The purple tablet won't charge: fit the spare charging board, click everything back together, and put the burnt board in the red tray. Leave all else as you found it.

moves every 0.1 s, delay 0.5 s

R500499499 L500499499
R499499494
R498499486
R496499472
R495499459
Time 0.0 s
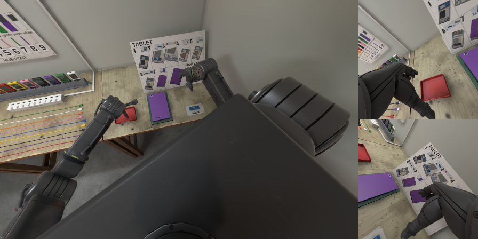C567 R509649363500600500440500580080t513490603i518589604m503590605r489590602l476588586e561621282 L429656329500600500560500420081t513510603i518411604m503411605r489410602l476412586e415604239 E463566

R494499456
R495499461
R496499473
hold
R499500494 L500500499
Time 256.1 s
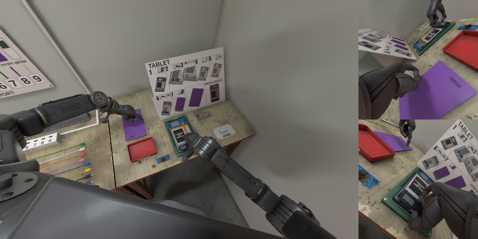C555 R511658319499600503464497593016t515519591i515558592m505538553r492535547l482536543e577621246 L438653351501600497407500464000t527435580i524408602m504466554r492468550l481469546e389576286 E513554

Rl500500502
Rm500500502r500500502
R501499499
Rr500500502l500500501
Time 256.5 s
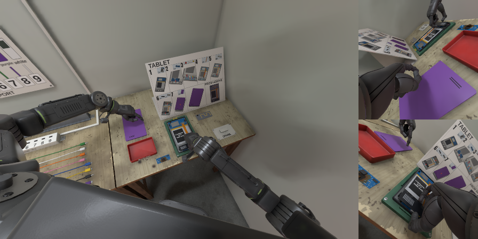C555 R511658319499600503464497593017t514518591i514560592m505537558r492534552l482533547e577621246 L438653351501600497407500464000t527435580i524408602m504466554r492468550l481469546e389576286 E513554

Rl500500501
hold
hold
R501500498500500501500t500505500i500495500
hold
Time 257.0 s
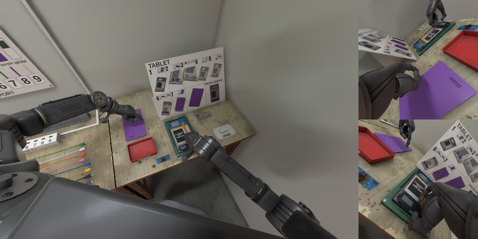C555 R511657319499600503464497593016t514519591i514560592m505537562r492534555l482533550e577621246 L438653351501600497407500464000t527435580i524408602m504466554r492468550l481469546e389576286 E513554

R500500498501501501500i501495500
Ri501495500
hold
R501500499500500500500t501502500
R501503499t501503500
R501507499t501500500
R501511498t500501499i500497499m500500499
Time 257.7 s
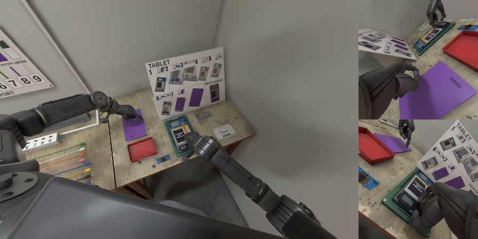C555 R511657318498600504464496593009t514524591i515555592m505537562r492534555l482533550e577621245 L438653351501600497407500464000t527435580i524408602m504466554r492468550l481469546e389576286 E513554

R501512498t500503498i501495497m500500497r500500498l500500498
R501512498t500505498i501494497l501500498
Ri501495499m500500497r500500497
Rm500500497l501501498
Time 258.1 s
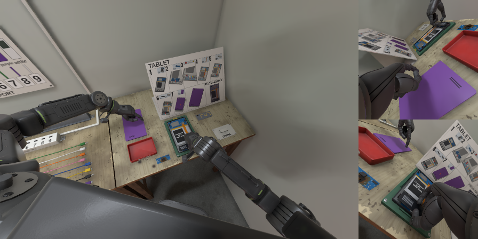C555 R511657318498600504464496593006t515525591i515552592m505537562r492534555l482533550e577621245 L438653351501600497407500464000t527435580i524408602m504466554r492468550l481469546e389576286 E513554

Rt501503501r500500498
R501503500
R501498499i500500502m500500498r500500498l500500499
R501493499t500500502i499503502m500500499r499500500
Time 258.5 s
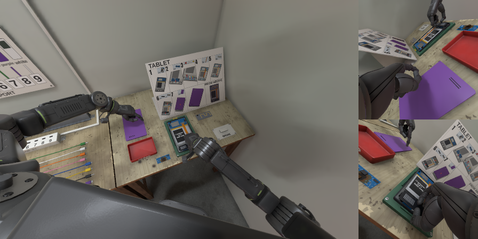C555 R511659319498600504464495593002t514527587i516548589m505537560r492534554l482533548e577622246 L438653352501600498407500464000t527435580i524408602m504466554r492468550l481469546e389576287 E513554

R501489499t500496503i498507503m500500503r500500502l500500501
R500489498t500493503i498510503m500500505r500499503l500499503
Rm500500505
Rr500500502l500499502
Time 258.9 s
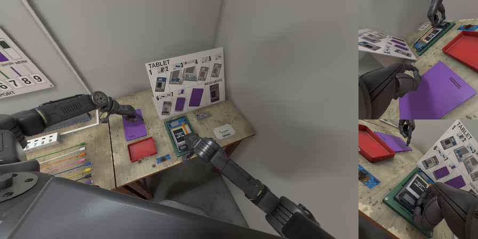C555 R511659319498600504465495593000t514529586i517545588m505537557r492534552l483534547e577622246 L438653352501600497407500464000t527435580i524408602m504466554r492468550l481469546e389576287 E513554

R501498499m500500502l500500502
Rr500500501l500500501
Rr500500501
hold
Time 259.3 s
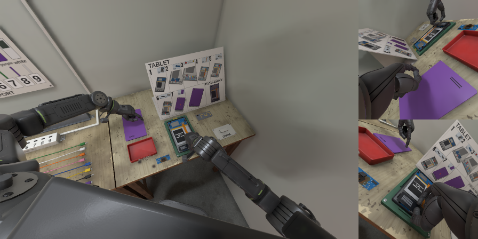C555 R511656318499600504464496593006t515526590i515553591m506536560r492533553l482533548e577621245 L438653351501600497407500464000t527435580i524408602m504466554r492468550l481469546e389576286 E513554

R501499500
R504497505
R507494513t500498500i500503500
R514493527t499492501i499508500e506490520
R521493539t498489501i499511500
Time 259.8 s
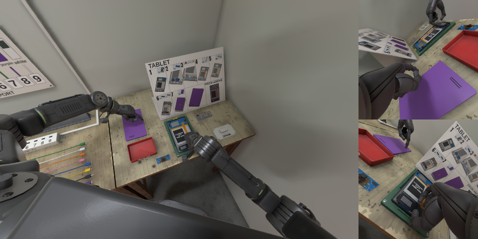C555 R511655318498600504464496593010t515523591i514556592m506536562r492533555l482533550e577621245 L438653351501600497407500464000t527435580i524408602m504466554r492468550l481469546e389576286 E513554

R526495549t498490501
R528497553500500500500t499495499i499505499
R529498555500500500500
R529498555
R529498555500500500500
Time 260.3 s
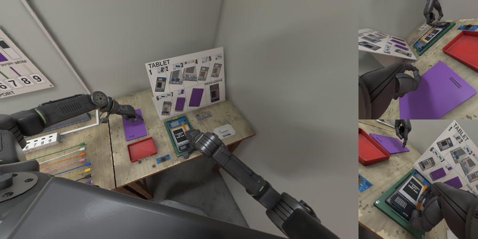C555 R513654322499600504464496593014t515521591i514558592m506536562r492533555l482533550e578620248 L438653351501600497407500464000t527435580i524408602m504466554r492468550l481469546e389576286 E513554

R529499555
R528502553
R526507549
R519512535
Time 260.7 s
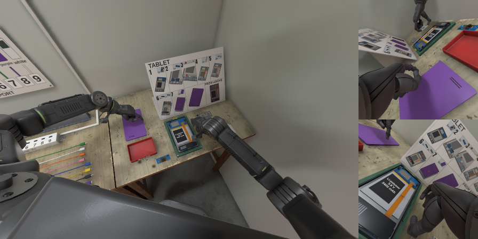C555 R522653339499600503464497593027t513512591i513567591m506537562r492533555l482533550e579614258 L438653351501600497407500464000t527435580i524408602m504466554r492468550l481469546e389576286 E513554

R512516521
R506513509
hold
hold
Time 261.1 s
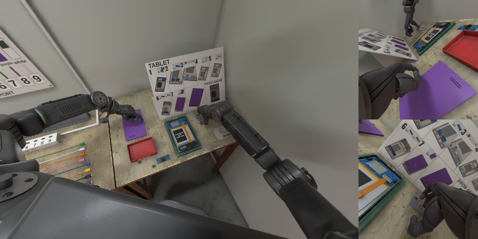C555 R531654358499600502464498593027t513512591i513567591m506537562r492533555l482533550e576607269 L438653351501600497407500464000t527435580i524408602m504466554r492468550l481469546e389576285 E513554

hold
hold
hold
hold
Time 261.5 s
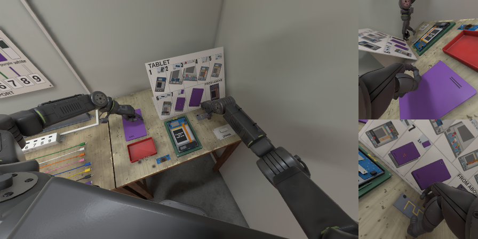C555 R536658367499600502464497593027t513512591i513567591m506537562r492533555l482533550e571603276 L438653351501600497407500464000t527435580i524408602m504466554r492468550l481469546e389576285 E513554

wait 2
R501504497
R501509497
R500512497
R500511498500501500500
R501508498
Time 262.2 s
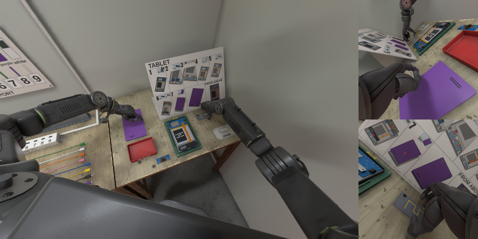C555 R536659368499600503464497593027t513512591i513567591m506537562r492533555l482533550e571603276 L438653351501600497407500464000t527435580i524408602m504466554r492468550l481469546e389576285 E513554

hold
R501501499500500500500
hold
hold
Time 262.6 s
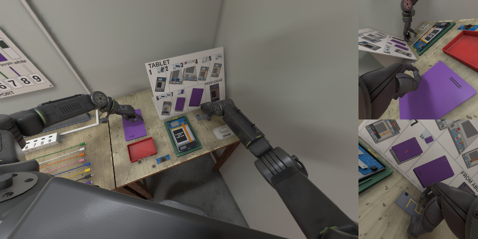C555 R536661367499600503464497593027t513512591i513567591m506537562r492533555l482533550e570603275 L438653351501600497407500464000t527435580i524408602m504466554r492468550l481469546e389576285 E513554

Rt500502500i500497500
Rt500505500i500495500
hold
Ri501495500
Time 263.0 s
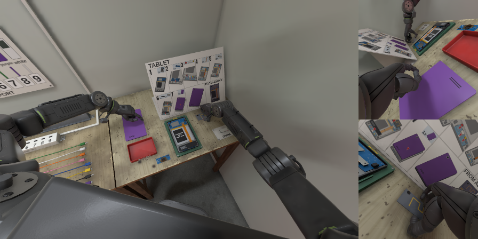C555 R536663367499600502465497594027t513512590i513567591m506537562r492533555l482533550e569604276 L438653351501600497407500464000t527435580i524408602m504466554r492468550l481469546e389576286 E513554

Ri501495500
Rt500499500i500499500
Rt500502500i500496499m500500498r500500499l500500499
Rm500500497r500500498l500500498
Rt501504500i501495499r500500497
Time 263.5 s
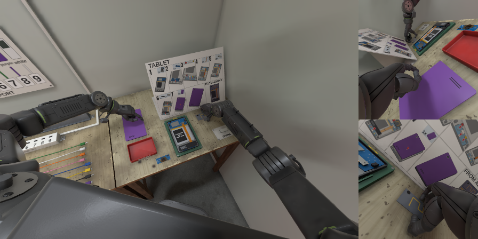C555 R536663367499600502465498594022t513515590i513563591m506537562r492533555l482533550e569604276 L438653351501600497407500464000t527435580i524408602m504466554r492468550l481469546e389576286 E513554

Rm500500497l501500498
hold
Rt500504499m500500498r500501498l500501498
hold
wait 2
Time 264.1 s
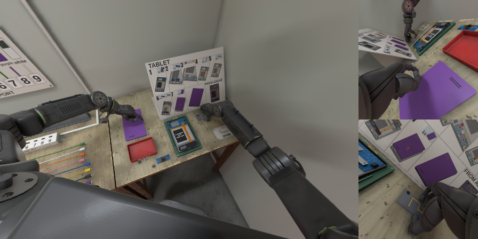C555 R536663367499600502465497594022t513515591i514562592m506537559r492533553l482533548e569604276 L438653351501600497407500464000t527435580i524408602m504466554r492468550l481469546e389576286 E513554

hold
R500495498
R499488497
R490478494
R479471490t500505499i501493498m500500499r499501499l500500499
R464474484t500506499i501492498m500500498l500501499
R452481480t500507498i501491497r500501498l500501498
R444490477t500508498m500500498
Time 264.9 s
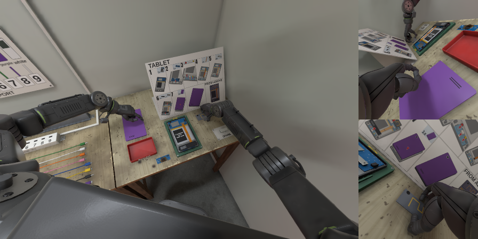C555 R536663367499600502465497594022t513515591i514563592m506537557r492534551l482534546e569604276 L438653351501600497407500464000t527435580i524408602m504466554r492468550l481469546e389576286 E513554

R441495475e477508498
R441498475t500509498i501490497m500501498r500501498l500500499
R444501476
R456506480
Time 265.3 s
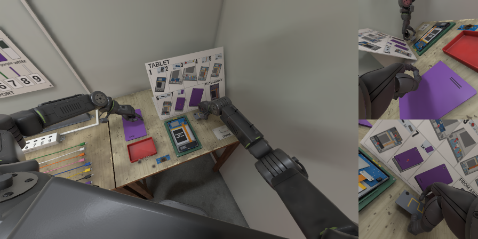C555 R528655364499600503465497594022t513515591i514562592m506537556r491535550l482534545e569605274 L438652351501600497407500464000t527435580i524408602m504466554r492468550l481469546e388576285 E513554

R469509486
R483508492
R493505496
hold
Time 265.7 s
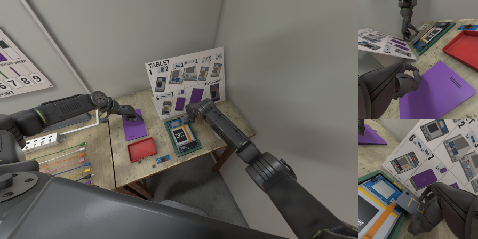C555 R509653356499600503465497594022t513515591i514562592m506537554r492536548l482535544e562608273 L438653351501600497407500464000t527435580i524408602m504466554r492468550l481469546e389576285 E513554

hold
hold
hold
hold
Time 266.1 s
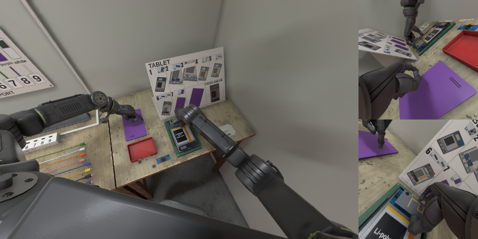C555 R499656352499600502465497594022t513515591i514562592m506538554r492536547l481535543e557610272 L439653351501600497407500464000t527435580i524408602m504466554r492468550l481469546e389576286 E513554

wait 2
R500500499
R499502499
hold
R500501499
R501502499
R501503499
hold
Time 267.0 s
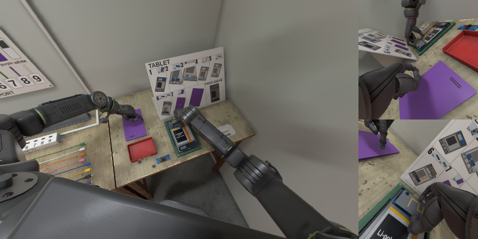C555 R498656352499600502465497594022t513515591i514562592m506538554r492536547l481535543e556610272 L439653351501600497407500464000t527435580i524408602m504466554r492468550l481469546e389576285 E513554

Rt500507498i501493497m500500499
Rt500502500i500497499m500500499
Rt500499500i500501500m500500501
Rt500498500m500500501
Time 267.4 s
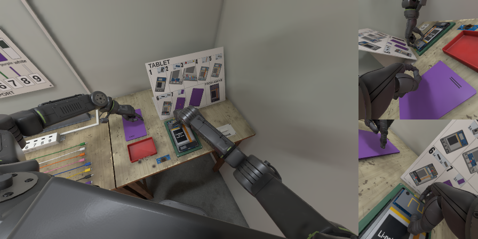C555 R498657352499600502465497594022t513515591i514562592m506538554r492536547l481535543e556610272 L439653351501600497407500464000t527435580i524408602m504466554r492468550l481469546e389576285 E513554

Rt500497500i500502500
Rt498497500i499503500
Rt499497500i499504500
Rt500498500i500504500m500499502r500500501l500500501
Rt501500500i500502500m500499505r500500503l500499503
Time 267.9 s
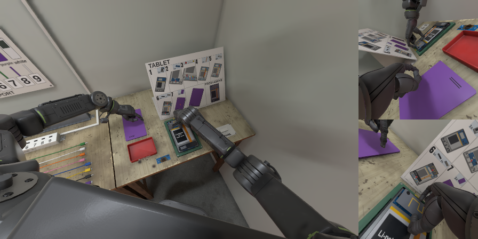C555 R498658353499600502465497594022t513515591i513562592m506538553r492536547l481535543e556610272 L439653351501600497407500464000t527435580i524408602m504466554r492468550l481469546e389576286 E513554

R500496499m500499506r500499504
R500494499m500500505r500498506l501499505
Rm500500504l501499503
Rl501499503
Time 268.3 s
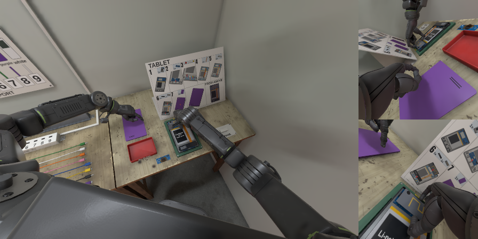C555 R498658352499600502465497594028t512511591i513566592m506538554r492536547l481535543e556610272 L439653351501600497407500464000t527435580i524408602m504466554r492468550l481469546e389576285 E513554

Rr500500502
hold
R501499499r500500501l500500501
hold
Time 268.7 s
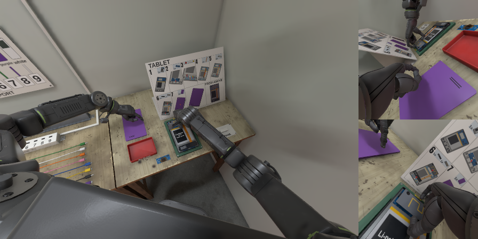C555 R498657352499600502465497594028t513511591i513567592m506536560r492535552l482533548e556610272 L439653351501600497407500464000t527435580i524408602m504466554r492468550l481469546e389576285 E513554

hold
Rt501506500i501494500
R502499498501499500500t501511500i501489500
Rt500503500i500497499
Rt500498499i500498499
Rt500501500i500496500
Rt500502500i500498500
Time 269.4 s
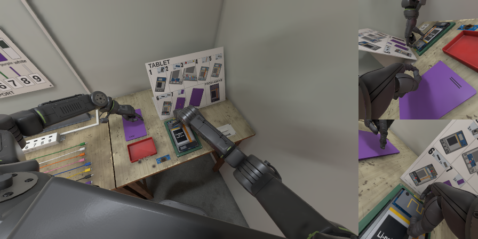C555 R498657352499600502465497594027t513512591i513567592m506536562r492534555l482533550e556610272 L439653351501600497407500464000t527435580i524408602m504466554r492468550l481469546e389576285 E513554

Rt500501500i501496499m500500499r500500499l500500499
R500500499t500501500i500498500m500500501r500499500l500501500
R500503499t501504500
R500507499r500500501
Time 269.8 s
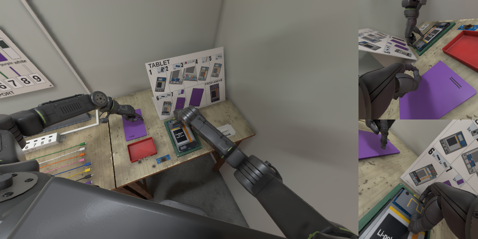C555 R498657352499600503464497593019t513516591i514560591m506536562r492534555l482533550e556610272 L439653351501600497407500464000t527435580i524408602m504466554r492468550l481469546e389576285 E513554

R501510499t500502499i500498499m500500499
R501512498t501504499i501495498m500500498r500501498l500500498e499498503
R501512499t501506498i501493497m500500497r500500497
Ri501494499m500500497l501500498
Rm500500497r500500498l501500498
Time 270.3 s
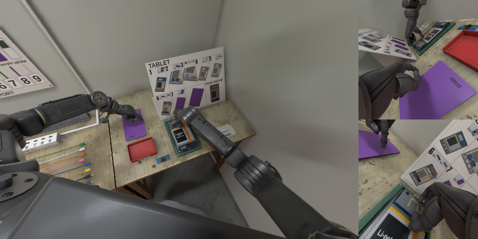C555 R498657352499600503464497593014t514519591i514556592m506536562r492534555l482533550e556610272 L439653351501600497407500464000t527435580i524408602m504466554r492468550l481469546e389576285 E513554

Ri500498501m500500497r500500498
R502503498t501502502i500501502m500500497r500500498l500500498
R502498498t501500502e505497503
R502493498t500498503i499503502m500500501
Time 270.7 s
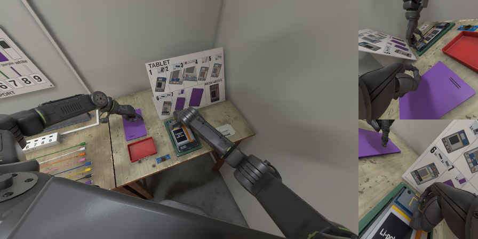C555 R498659353499600504464496593008t514524588i515552589m506536560r492534553l482533548e556609274 L438653352501600498407500464000t527435580i524408602m504466554r492468550l481469546e389576287 E513554

R502489498t500494504i499506502m500500504r500500502l500500501
R501489498t499492502i498508502m500500505r500499503l500499503
R501492498m500500505r500500502
Rr500500502
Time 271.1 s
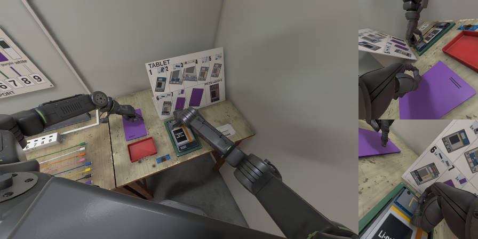C555 R498659353499600504464496593003t514527587i516551589m506536557r492534551l482533546e557609273 L439653352501600497407500464000t527435580i524408602m504466554r492468550l481469546e389576286 E513554

Rl500500501
Ri500501500l500500501
Rr499500501
Lt500501502i500499499m500500501
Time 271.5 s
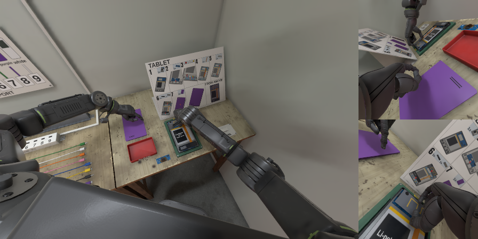C555 R498656352499600503464497593011t514523591i514556591m506536560r492533552l482533547e558608273 L439652351501600497407500464000t527435580i524408602m504466554r492468550l481469546e389576285 E513554

Lt501516516i499494497m500499512r500500503
Lt496551528i496491495m500483535r499496527l501502512
Lt488583515i495485490m499449542r497466547l498485537
Lt487576498i495488491m499428525r497429537l494448538
Lt491549487i497493494m499441506r499425513l492427514
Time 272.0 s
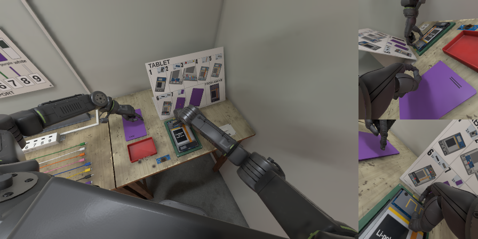C555 R498656352499600503464497593016t514519590i514560592m506536563r492533554l482533550e559608273 L439653351501600497407500464000t527435580i524408602m504466554r492468550l481469546e389576285 E513554

Lt496524486i499496496l492438489
Lt499512491m500489496l498470482
Lm500494497r500494496l500491490
Lt499503498l501497496
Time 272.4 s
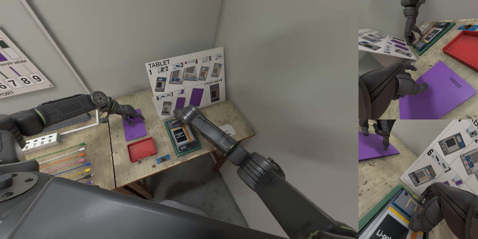C555 R498656352499600503464497593016t514519590i514560592m506536563r491533555l482533550e559608274 L439653351501600497407500464063t521493607i520396595m504439595r490456588l481467571e389576285 E513554

Lt499499501i500506505m500504503r500505504l502503504
R502493498 L500505499500501500500t498494505i500508506m500507505r500507506
R506486497 L500512499t498493505r500506505
R518483493 L501517499501502500500
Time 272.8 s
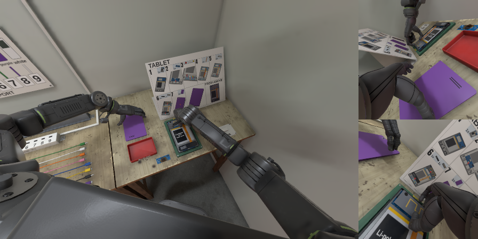C555 R498656352499600503464497593016t514519590i514560592m506536563r491533555l482533550e558608274 L439652351501600497407500464081t515530591i518390590m503392593r490391589l473397573e389576285 E513554

R533485488 L501519499m500501501
R546489483 L501518499
R555492480 L501516499500500501500
R560495478e552499477 L501511498
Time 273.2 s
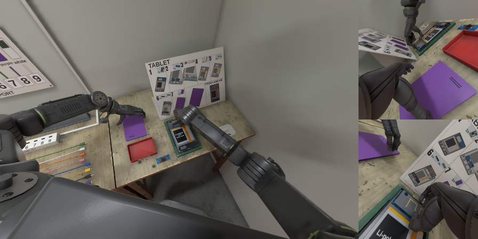C555 R499655352499600503464497593016t514519590i514560592m506536563r491533555l482533550e559608274 L438653351501600497406500465081t513528593i518396594m503395595r490395593l476400576e389577286 E513554

R561496477 Lt501500500m500501501r500502501l500502502
R559496473499498500500 Lt501495503i500505504m500507505r500508505l500505504
R557497468499496500500 Lt500490506i500510507m500510507r500505504
R552497461500493500500 Lt500493505i500503503m500502501l500502502
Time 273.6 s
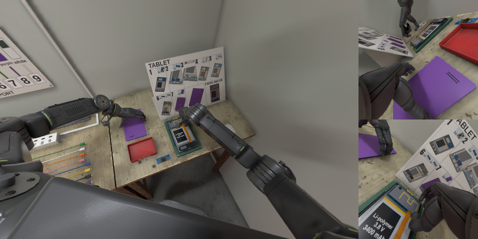C555 R507650349499600504464496593016t514519590i514560592m506536563r491533555l482533550e568609271 L439659351501600498406501466081t512524595i518398595m503397597r490396594l476401577e391579286 E513554

R547497455500491500500 Lt500497502i500499499m500502500r500501500l500500499
R541497449500489500500 Lt500495501i499499498m500503499r500503501l500499499
R537497446500487501500 Li499501499
R534498444500486501500 Lt500492503i500504502m500506503r500501501l500502502
